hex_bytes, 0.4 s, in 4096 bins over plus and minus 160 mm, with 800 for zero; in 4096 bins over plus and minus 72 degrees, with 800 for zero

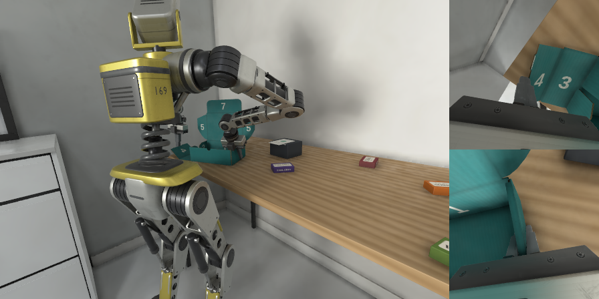R 52 302 1019, 24 87 43, 88 0 -48, 10. L -285 264 1193, -10 99 5, 88 11 -47, 0. Base. Camera 326, -2 25 97, 100 6 0

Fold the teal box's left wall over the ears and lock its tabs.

800800800800800800EBD80964D9376AF7FB80DFFF800800800
